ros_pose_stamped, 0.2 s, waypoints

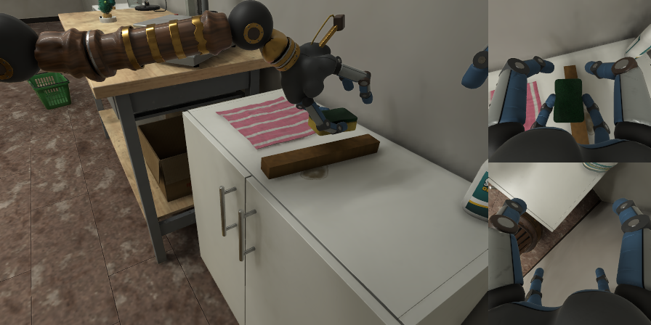R 765 -278 295, 1 2 -100, -3 -100 -2, 195, tips 0 -110 179, 109 0 179, 0 109 179, -109 0 179. L 870 101 133, 75 -22 -62, 22 -80 56, 87, tips 0 53 179, 53 0 179, 0 -53 179, -53 1 178. Camera 354 -333 414, 41 71 -57, 86 -50 0
right_pose: {position: {x: 0.7645, y: -0.2784, z: 0.2945}, orientation: {x: -1.000, y: 0.015, z: -0.007, w: 0.009}}
right_gripper: {position: 0.1954}
right_thumb: {thumb_x: 0.0000, thumb_y: -0.1096, thumb_z: 0.1789}
right_index: {index_x: 0.1094, index_y: 0.0000, index_z: 0.1790}
right_middle: {middle_x: 0.0000, middle_y: 0.1094, middle_z: 0.1790}
right_ring: {ring_x: -0.1094, ring_y: 0.0000, ring_z: 0.1790}
left_pose: {position: {x: 0.8696, y: 0.1010, z: 0.1332}, orientation: {x: 0.872, y: 0.224, z: 0.375, w: 0.223}}
left_gripper: {position: 0.0869}
left_thumb: {thumb_x: 0.0000, thumb_y: 0.0531, thumb_z: 0.1788}
left_index: {index_x: 0.0531, index_y: 0.0000, index_z: 0.1787}
left_middle: {middle_x: -0.0001, middle_y: -0.0534, middle_z: 0.1786}
left_ring: {ring_x: -0.0530, ring_y: 0.0006, ring_z: 0.1785}

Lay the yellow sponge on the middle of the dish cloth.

right_pose: {position: {x: 0.7644, y: -0.2782, z: 0.2947}, orientation: {x: -1.000, y: 0.015, z: -0.007, w: 0.008}}
left_pose: {position: {x: 0.8684, y: 0.1557, z: 0.1317}, orientation: {x: 0.860, y: 0.269, z: 0.385, w: 0.201}}
left_gripper: {position: 0.0851}
left_thumb: {thumb_x: 0.0000, thumb_y: 0.0534, thumb_z: 0.1788}
left_index: {index_x: 0.0532, index_y: 0.0000, index_z: 0.1785}
left_middle: {middle_x: -0.0011, middle_y: -0.0517, middle_z: 0.1779}
left_ring: {ring_x: -0.0509, ring_y: -0.0004, ring_z: 0.1780}
